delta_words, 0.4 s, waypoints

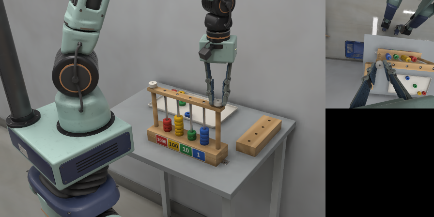R 125 555 1043, 0 100 0, -96 0 29, 25. Base. Camera 781, -3 49 87, 100 7 0

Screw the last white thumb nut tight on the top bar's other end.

R down 1 cw 21 close 10 B500500500
